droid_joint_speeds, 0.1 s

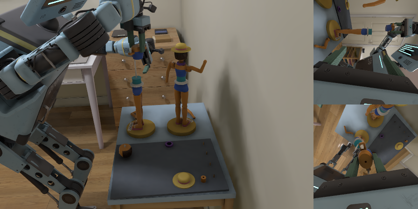R joints 149 15 -86 87 117 -101 22, 463 -23 406, 1 1 -100, 81 -59 0, 41. L joints 53 61 -22 97 149 -81 -6, 442 271 242, -12 -99 -6, -22 -4 97, 110. Torso joints 353. Base. Camera 595 -1066 741, -6 87 -49, 100 4 -5

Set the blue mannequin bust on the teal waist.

[-0.15, -0.21, 0.23, -0.06, -0.11, -0.12, -1.08, 0.65, 0.00, 0.00, 0.00, 0.00, 0.00, 0.00, 0.00, 0.00, 0.000, 0.000, 0.000, 0.00]
